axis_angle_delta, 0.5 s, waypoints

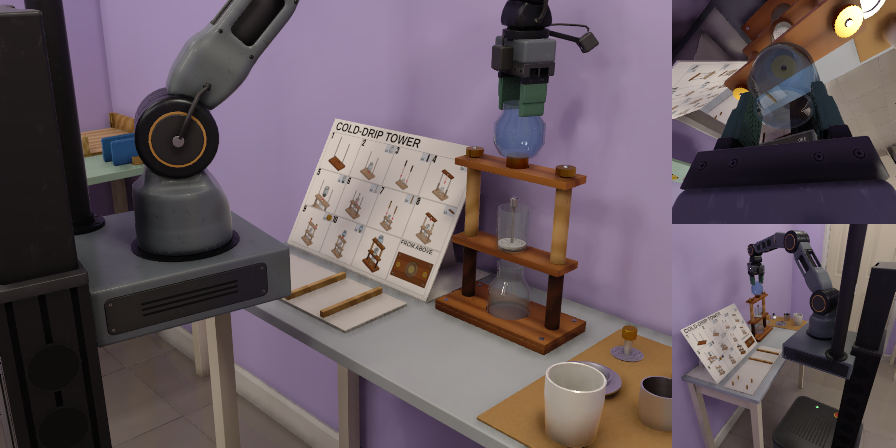R 572 -156 377, 0 0 -100, -27 -96 0, 55. Base. Camera -277 -985 588, 49 81 -33, 85 -52 -2

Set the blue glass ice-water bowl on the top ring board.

position: 0.0 0.0 -1.9; gripper: 4.5
base: 0.0 0.0 0.0
